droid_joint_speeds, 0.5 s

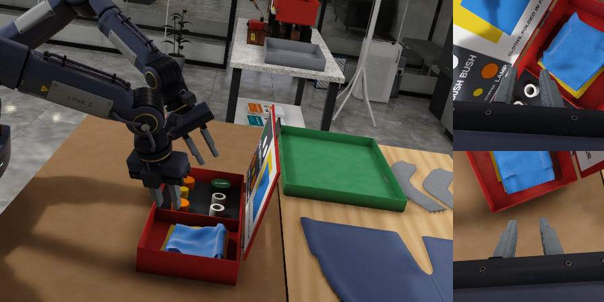R joints 13 46 24 70 -25 55 -64, 634 -176 1035, 22 29 -93, 95 -27 14, 30. L joints -5 50 14 76 -52 28 -20, 693 60 1041, 59 -20 -78, -76 -47 -46, 30. Torso joints 587. Base. Camera 740 -1133 1573, 0 92 -39, 99 6 13

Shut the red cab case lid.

[0.25, -0.14, 0.13, 0.06, 0.29, 0.16, -0.05, 0.73, -0.44, -0.26, -0.67, 0.32, -0.15, -0.55, 1.06, 0.73, 0.000, 0.000, 0.000, 0.000]
